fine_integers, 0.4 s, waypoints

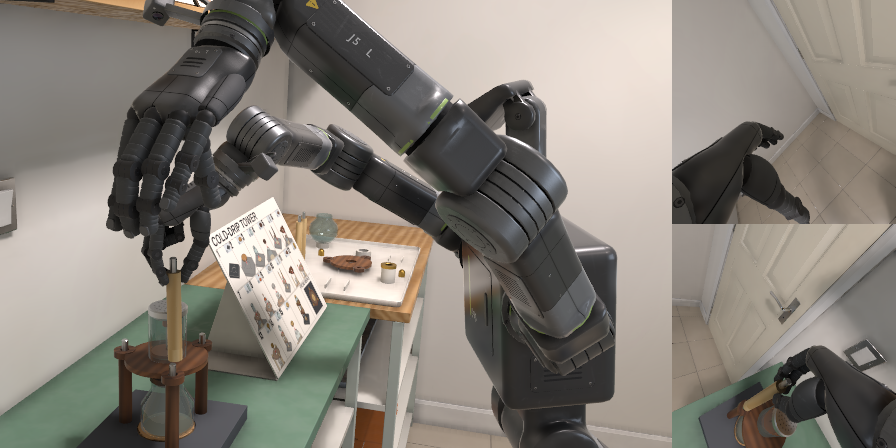R 576 144 297, 7 3 -100, 94 33 7, 8, tips 15 35 124, 25 62 126, 6 54 125, -10 43 56, -22 42 51. L 519 481 467, 0 0 -100, -47 -88 0, 96, tips 15 12 123, 21 -106 124, 4 -106 125, -13 -107 122, -28 -104 102. Base. Camera 410 1068 597, -6 -97 -23, -100 4 6
57583,14382,29724,17896,25317,972,774,1546,3537,12394,2538,6223,12622,645,5400,12499,-1032,4277,5553,-2195,4151,5070,51903,48142,46735,-30456,7653,-34,9600,1508,1200,12309,2108,-10567,12423,399,-10621,12529,-1253,-10688,12155,-2814,-10438,10221,0,0,0

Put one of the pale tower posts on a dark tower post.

57504,14101,29762,17822,25313,1338,0,2020,5461,11680,2123,4354,11904,643,5296,12467,-1069,4226,5603,-2137,4110,5140,51889,48130,46748,-30459,7654,-36,9600,1508,1198,12309,2108,-10567,12423,399,-10621,12529,-1253,-10688,12155,-2814,-10438,10221,-1,-11,0
